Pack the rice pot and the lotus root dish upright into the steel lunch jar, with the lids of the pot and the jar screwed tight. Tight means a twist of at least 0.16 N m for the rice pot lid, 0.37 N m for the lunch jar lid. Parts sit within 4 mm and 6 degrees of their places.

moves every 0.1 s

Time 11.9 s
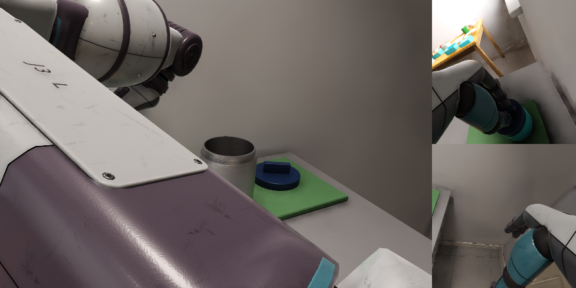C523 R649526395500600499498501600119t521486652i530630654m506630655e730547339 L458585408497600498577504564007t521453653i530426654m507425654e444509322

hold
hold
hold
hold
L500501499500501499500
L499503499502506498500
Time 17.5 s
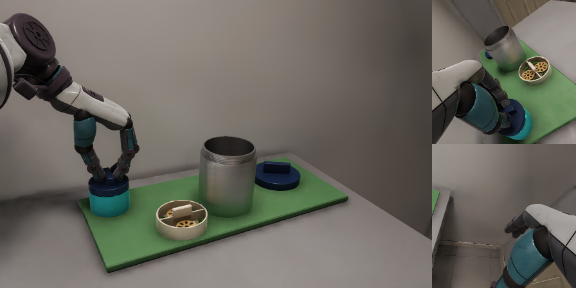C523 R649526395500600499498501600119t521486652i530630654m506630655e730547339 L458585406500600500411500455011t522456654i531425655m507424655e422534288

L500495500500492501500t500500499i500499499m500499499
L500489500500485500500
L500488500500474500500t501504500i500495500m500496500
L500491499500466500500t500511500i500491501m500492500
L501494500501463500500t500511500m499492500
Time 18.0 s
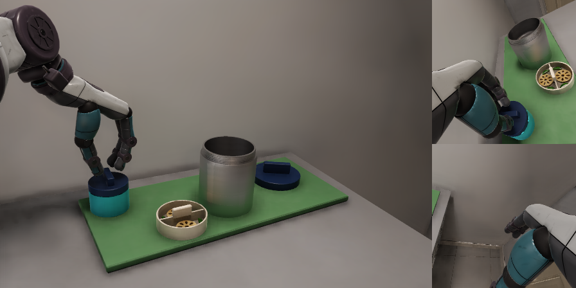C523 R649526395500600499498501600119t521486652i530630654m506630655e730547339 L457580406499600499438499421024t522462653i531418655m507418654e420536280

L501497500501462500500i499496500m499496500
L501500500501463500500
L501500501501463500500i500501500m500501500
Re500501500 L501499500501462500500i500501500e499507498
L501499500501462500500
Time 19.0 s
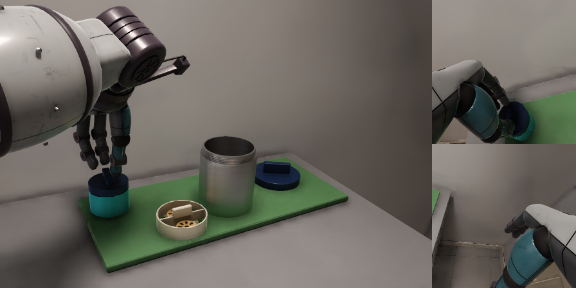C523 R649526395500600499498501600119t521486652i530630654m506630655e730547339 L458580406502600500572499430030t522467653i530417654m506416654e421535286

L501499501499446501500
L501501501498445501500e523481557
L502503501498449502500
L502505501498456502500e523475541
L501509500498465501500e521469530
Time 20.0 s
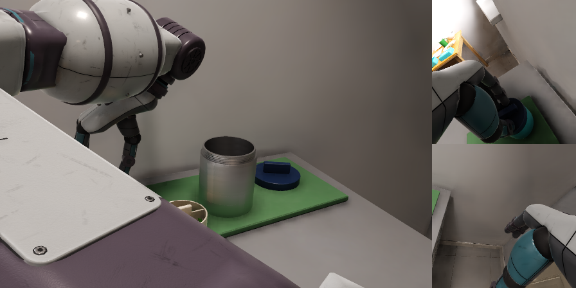C523 R649526395500600499498501600119t521486652i530630654m506630655e730547339 L458585407500600500589500545030t522467653i530417654m506416654e437519317

hold
hold
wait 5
L499500500t500498500i500503500m500502500
Lt500496500i500504500m500504500
Li500504500
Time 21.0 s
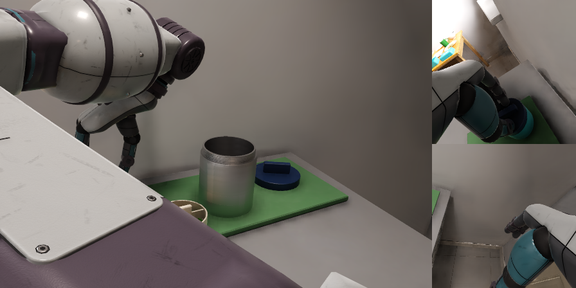C523 R649526395500600499498501600119t521486652i530630654m506630655e730547339 L458585407500600499589501546026t522465653i530419654m506418654e437519317

Lt500496500i500505500m500504500
Lt500497500i500505500m500504500
Lt500497500i500505500m500504500
Lt499497500i500505500m500504500
Lt499497500i500501500m500504500
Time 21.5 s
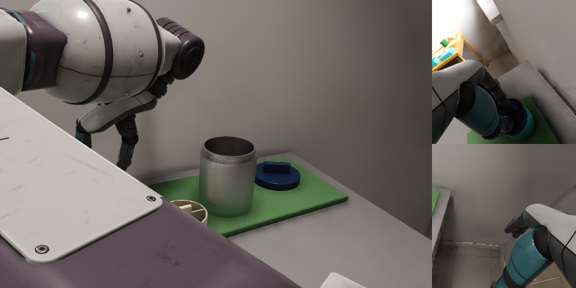C523 R649526395500600499498501600119t521486652i530630654m506630655e730547339 L458585407500600499589501546015t522460653i530426655m506424654e437519317

Lt500497500i500499500m500504500
L501500500t500496500m500504500
L501501500t500499500m500499500
L500504500t501490497i500509498m500503499
L500506500t502477491i499517494m500507496
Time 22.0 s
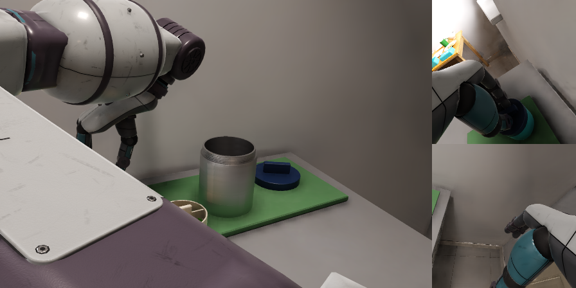C523 R649526395500600499498501600119t521486652i530630654m506630655e730547339 L458585407500600499589501546010t521457653i530426655m506426654e437519317

L499508500t504467485i499523490m501512494
L499511500500500500500t504468486
L499514500m501511495
L499516500i500522491
L499518500
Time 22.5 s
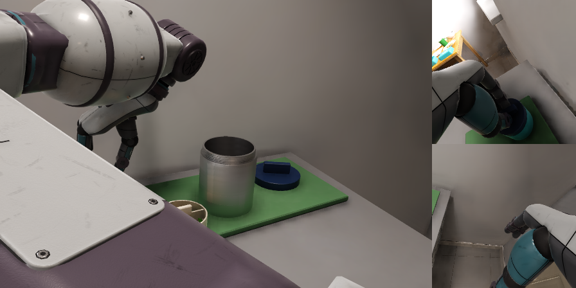C523 R650526394500600500498500600119t521486652i530630654m506630655e730547339 L458586407499600501589501546007t521455652i529428654m506428653e437520317

L499520500
L499521500
L498522500498505499500
L498522500498515499500
L498522500498525499500
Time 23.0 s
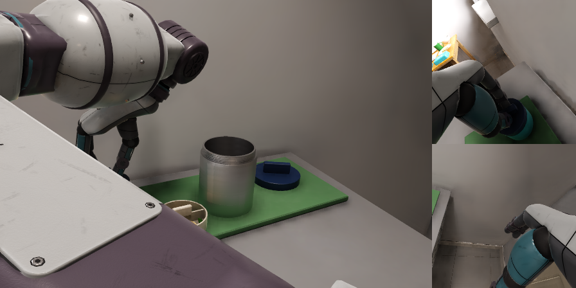C523 R650526394500600500498500600119t521486652i530630654m506630655e730547339 L458586407498600502593501537006t522455652i529428654m506428653e436521315

L498522500497532499500
L498523500497536499500
L499523500497537499500
L499523499498537499500
L498524499498537499500
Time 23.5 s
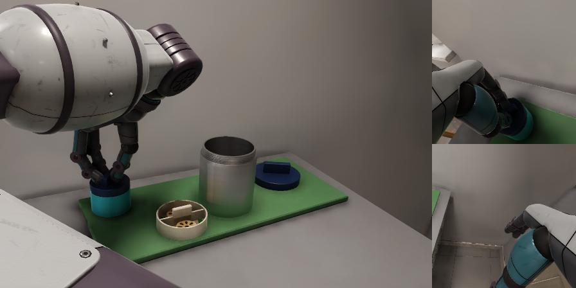C523 R650526394500600500498500600119t521486652i530630654m506630655e730547339 L458586407499600502596502473006t522454652i529428654m506427654e427526300

L498524499497538499500
L499523499497538500500
L499524499498537500500
L499524498498537499500
L498524498497538500500
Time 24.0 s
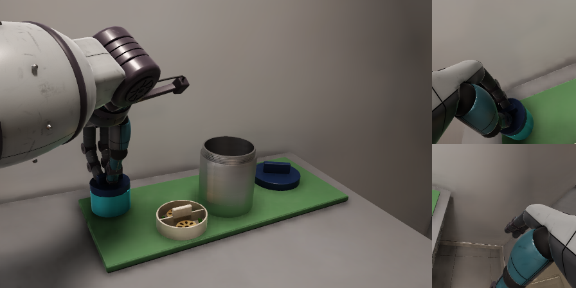C523 R650526394500600500498500600119t521486652i530630654m506630655e730547339 L458586407499600502562502422006t522454652i529427654m506427654e420535281

L499525498497538500500
L499525498497537500500
L498525498498537500500
L498526498498537500500
L498526498497537501500
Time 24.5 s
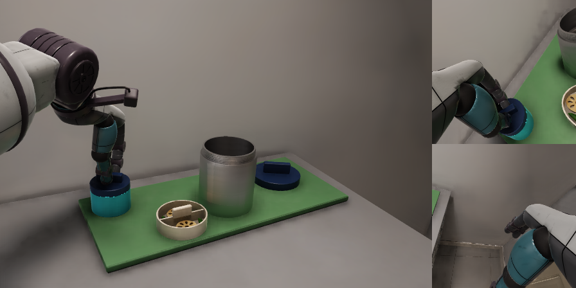C523 R650526394500600500498500600119t521486652i530630654m506630655e730547339 L458586407500600502490502401006t521454652i529428654m506427654e418540273

L498526498497537501500
L498526498497537501500
L497526498497536501500
L497526498497536501500
L497526498497535502500
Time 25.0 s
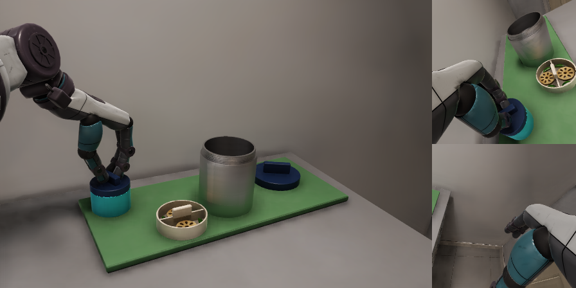C523 R650526394500600500498500600119t521486652i530630654m506630655e730547339 L458586407501600502430502429006t522454652i529428654m506428654e419539281

L497526498498529502500
L497526498498522502500
L497526498497514502500
hold
hold
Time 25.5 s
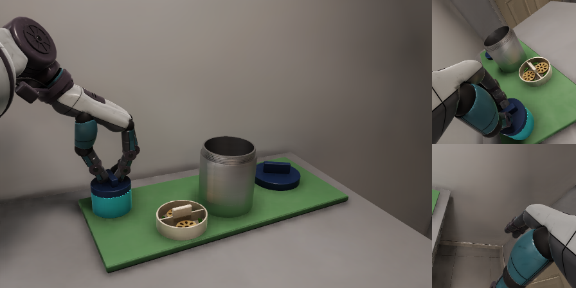C523 R650526394500600500498500600119t521486652i530630654m506630655e730547339 L459586407502600501410502456006t523454652i529427654m506429653e422538289

L498503502499499500500t502471488i500522491m500509496
L499501502499496502500t501485495i500511496m500504498
L501500500500493504500t501500500i500500499m500501500
L502499498500493503500t501500500i500499500m501500500
L502498498500494502500t501500499i500499500m500500499
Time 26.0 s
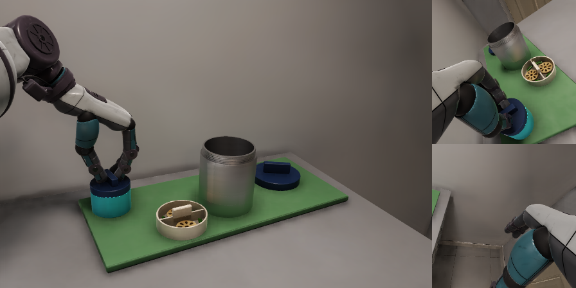C523 R649526395500600499497501600119t521486652i530630654m506630655e730547339 L459586407500600499414499448010t523457653i529426654m506428654e421538287

L501493500500494501500t500500499i500499500m500499499
L500487501501494500500i500499500m500498500
L500484501501492500500t500505500i500495500m500494500
L501484501500489501500t499509501i501492500m500491501
L501486501500490501500t499509501
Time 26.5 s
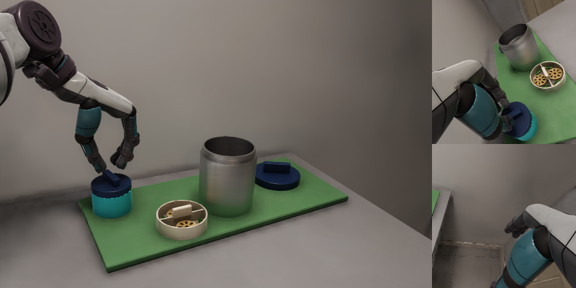C523 R649526395500600499498501600119t521486652i530630654m506630655e730547339 L459579407498600499423498436020t523461652i529421654m506422654e420537284

L501490501500493500500t499506501m500495501
L500495501500496500500
hold
Lt499500500
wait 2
Lt500505501i500493502m500504497
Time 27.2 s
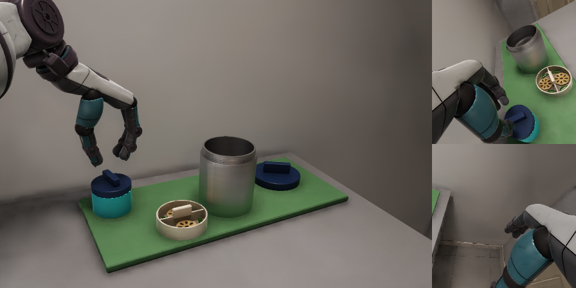C523 R649526395500600499498501600119t521486652i530630654m506630655e730547339 L459576407498600499428498431030t521467653i529417654m506417654e420537284

Lt500519503i498478504m500519483
Lt500533502i494464501m501528462
Lt500536499i493465497m502522448
Lt500529496i494476495m502508459
Lm501500480
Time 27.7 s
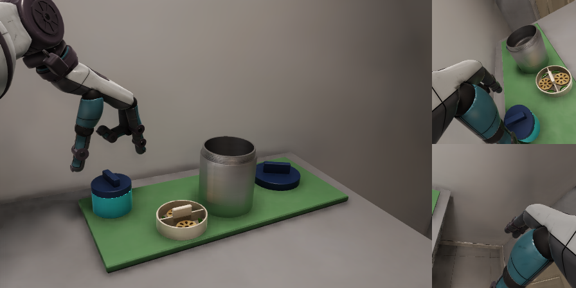C523 R649526395500600499498501600119t521486652i530630654m506630655e730547339 L459576407498600499428498431076t521507654i522374654m508446600e420537284

Lm500500493
hold
Lm500500498
hold
hold
L500501500501500500500t500494501i500501500
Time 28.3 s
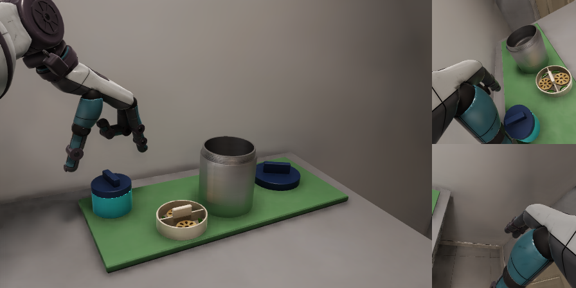C523 R649526395500600499498501600119t521486652i530630654m506630655e730547339 L459576408498600499428498431084t521514652i521372653m508446593e420537284

L500502499t500491501i500505501
L500503499502500500500t500489501i500507501
L500503499502500499500t500489501i500506500
L499503499502500499500t500489500i500506498
L499503500502499500500t500489500i500503498
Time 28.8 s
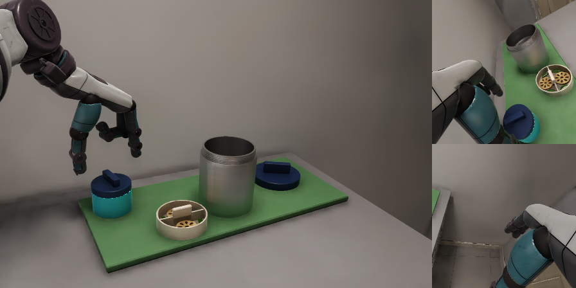C523 R649526395500600499498501600119t521486652i530630654m506630655e730547339 L459577407499600502428501431062t521498653i522386657m508446593e420538281

L500504500502499500500t500489500
L501504499502500499500t500489500i500503499
L500503499502500499500t500489500i500507500
L499503500502500500500t500490500i499510500
L499503500t500491500i499510500
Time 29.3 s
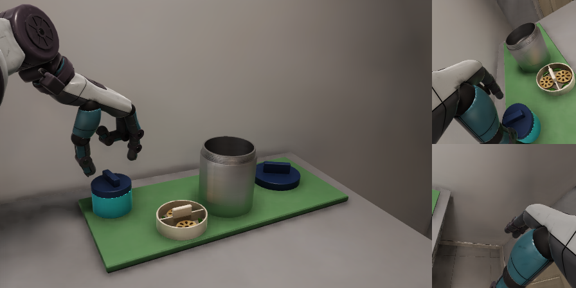C523 R649526395500600499498501600119t521486652i530630654m506630655e730547339 L459579407499600506428504430039t521480653i521397655m508446593e419539279

L500503500t500492500i500511500
L500503500t500492500i501511500
L500503500t500492500i501511500
Lt500498500i501511500
L500501500t500498500i500505500
